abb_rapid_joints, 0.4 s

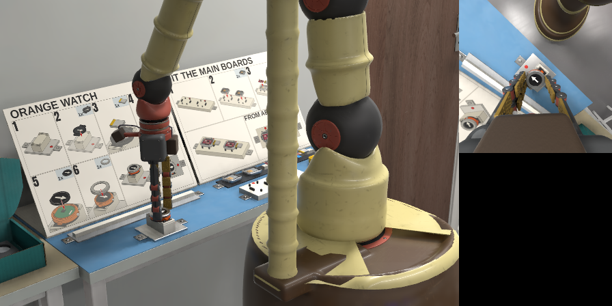R joints -15 7 39 105 0 28 147, 471 118 60, 0 0 -100, -74 67 0, 45. Torso joints 254. Camera -753 829 721, 75 -56 -36, -60 -80 -2
MoveAbsJ [-14.8,6.9,39.1,105.4,0.0,28.2,146.7], vmax, fine, tool0;
g_MoveTo 45.3;
Set_torso [253.7];

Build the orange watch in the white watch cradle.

MoveAbsJ [-14.9,6.8,39.3,105.6,-0.1,27.6,147.5], vmax, fine, tool0;
g_MoveTo 60.3;
